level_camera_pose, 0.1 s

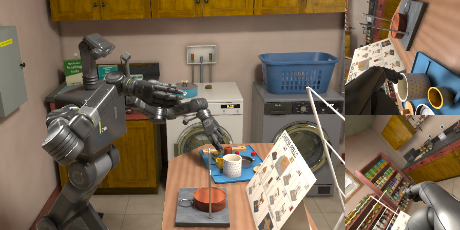R 1 349 1280, 97 16 16, 17 -4 -98, 96, tips 15 -12 123, 21 106 124, 4 106 125, -13 107 122, -28 104 102. L 202 753 1749, 59 81 -5, 9 0 100, 96, tips 15 12 123, 24 -105 124, 6 -106 125, -10 -40 66, -21 -39 60. Base. Camera 874, -1 32 95, 100 3 0
R500587570597516516517496402096t500500500i500500500m500500500r500500500l500500500 L551688687559581495509500600096t500500500i500500500m500500500r500500500l500500500 B500500500

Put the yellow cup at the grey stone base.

L550691687t500495501i500509501m500506500
